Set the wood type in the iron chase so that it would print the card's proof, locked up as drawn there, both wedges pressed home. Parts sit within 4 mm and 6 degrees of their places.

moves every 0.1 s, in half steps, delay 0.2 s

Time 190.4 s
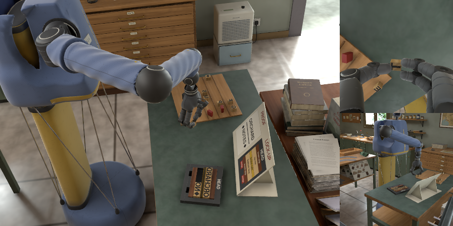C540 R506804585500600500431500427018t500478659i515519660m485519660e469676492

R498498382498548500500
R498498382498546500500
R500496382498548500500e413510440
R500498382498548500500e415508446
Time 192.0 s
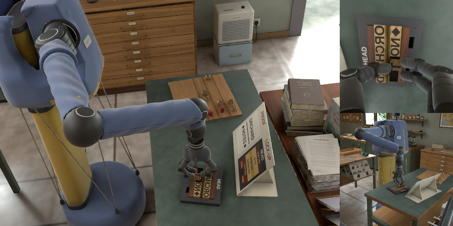C540 R508809514500600500401500517018t500478659i515519660m485519660e422683460

R498502502
R498508504
R498510502
R498506502
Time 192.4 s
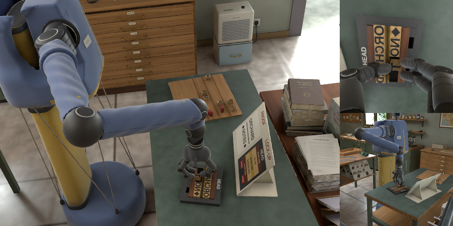C540 R507810514500600500401500516018t500478659i515519660m485519660e423684460

R500502500500502498500
R504498498
R504496498
R504496500
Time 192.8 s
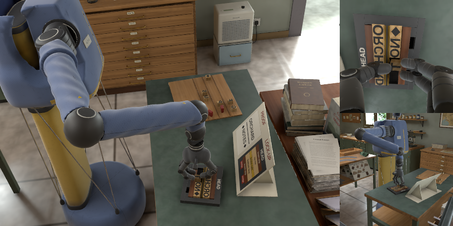C540 R508812513500600500402500517018t500478659i515519660m485519660e423684460

R500500500
R498502500
R496504498
R496506498
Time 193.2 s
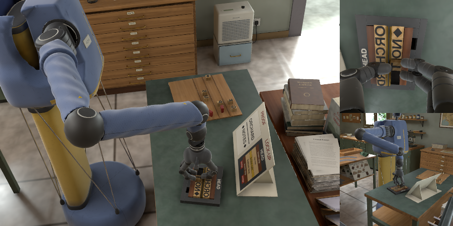C540 R509812513500600500401500517018t500478659i515519660m485519660e423684460

R496510498
R496510500
R498506500
R498502502
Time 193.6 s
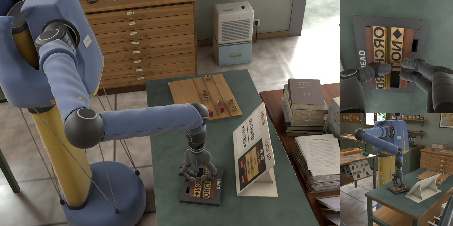C540 R508815512500600500402500517018t500478659i515519660m485519660e423685460

R498500502
hold
hold
Rt500502499i500498499m500499500
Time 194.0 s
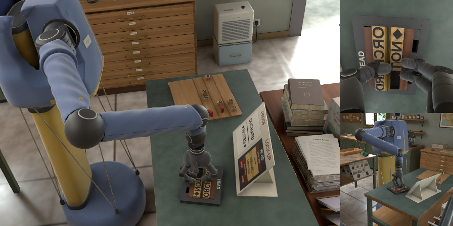C540 R508815512501600500402501517018t500478658i515519660m485519660e423686460

Rt500500501i500499500m500499500
Rt500498500i500502500m500502500
Rt500497500i500503500m500503500
Rt500496500i500504500m500504500
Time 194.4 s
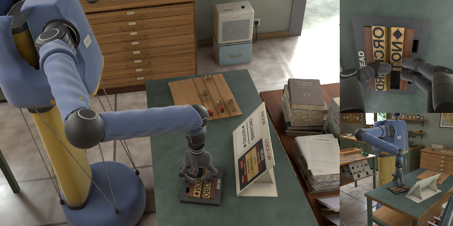C540 R508815512501600500402501517019t500478658i515519661m485519660e423686460

hold
Rt500497501
hold
R498492502
R498484504t500498502
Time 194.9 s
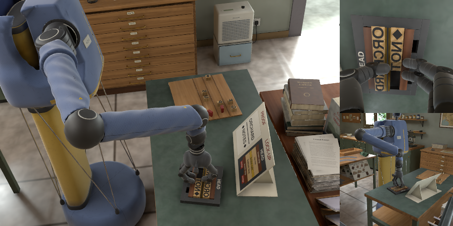C540 R508815512500600500402500517025t500475658i515523661m485523660e423686460

R497472514500504500500t500500501i500501500
R495464530500508500500t500501500
R491468556500516502500
R488480584500526502500e535492514
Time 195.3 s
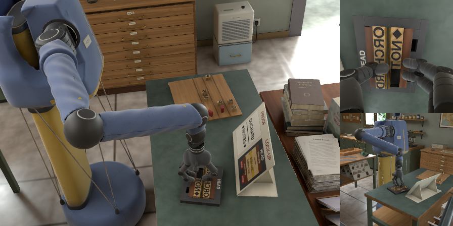C540 R508812513501600500402501519027t500473659i515523661m485523660e423685460

R485492601500532500500t500501500e549494522
R484496613500536500500e561496529
R482498617500538500500e566500533
R482498617500538500500e568500535
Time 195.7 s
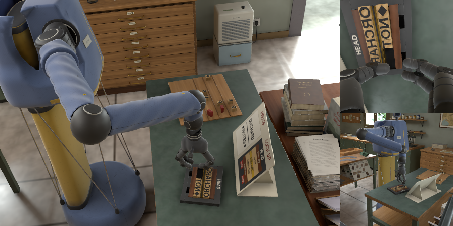C540 R505809534500600500409501541026t500475659i515524661m485523660e433683465

R482496617502538500500e570504541
R482496619502538500500e574504546
R482498619502540500500e577508554
R484496619502540500500e575506554
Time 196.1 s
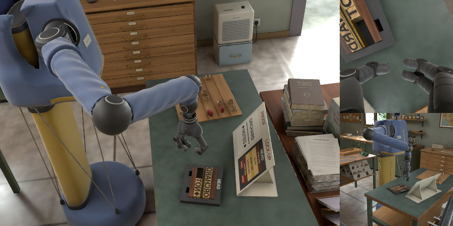C540 R502809556500600499422501563026t500475659i515524661m485523660e449683474

R482498617502538502500e577512562
R482496617502538500500e579508570
R482498617502538500500e576510574
R482496619502538500500e576510580
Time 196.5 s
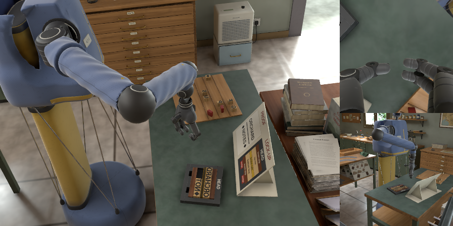C540 R498809581500600499443500582026t500475659i515524661m485523660e467684489

R482498617502538500500e572512582
R484496613502536500500e571490594
R485498601502532500500e562478587
R488500584502526500500e546490572
